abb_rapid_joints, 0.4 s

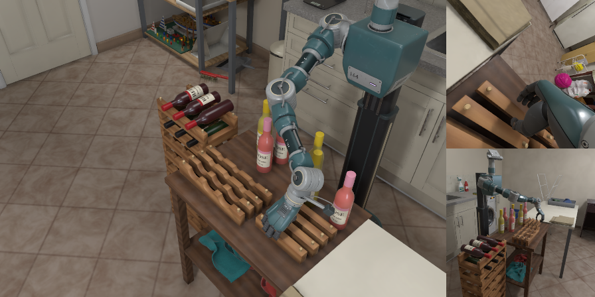R joints 71 -6 -94 54 49 -76 62, 598 135 75, -23 -21 -95, 97 1 -24, 36, tips 15 21 124, 21 72 125, 4 73 125, -13 73 122, -28 75 109. Torso joints 731. Base. Camera 1253 636 1146, -48 -57 -67, -76 65 -1
MoveAbsJ [71.1,-6.4,-93.5,53.6,49.4,-76.4,61.9], vmax, fine, tool0;
g_MoveTo 36.5;
Set_thumb [14.9,20.9,124.1];
Set_index [21.3,72.1,125.0];
Set_middle [3.9,72.7,125.5];
Set_ring [-12.6,73.1,121.6];
Set_little [-27.6,75.0,109.2];
Set_torso [730.7];
Set_base [0.0,0.0,0.0];

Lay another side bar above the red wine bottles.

MoveAbsJ [68.7,-7.9,-94.2,49.7,47.9,-73.6,61.3], vmax, fine, tool0;
Set_thumb [15.0,20.7,124.0];
Set_index [21.3,72.2,125.0];
Set_middle [3.9,72.0,125.5];
